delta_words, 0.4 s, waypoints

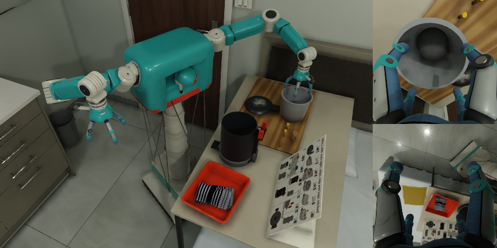R -326 789 789, 0 100 0, 81 0 59, 126, tips 0 -73 123, 72 0 123, 0 72 123, -72 0 123. L 578 1032 1321, 0 100 -1, -45 -1 -89, 110, tips 0 62 123, 62 0 123, 0 -62 123, -62 0 123. Base. Camera 1239, -2 70 72, 100 3 0

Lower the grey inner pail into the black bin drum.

R right 0i500500500r500500500 L right 7 down 17 away 3 open 1t500500500i500500500m500500500r500500500 B500500500
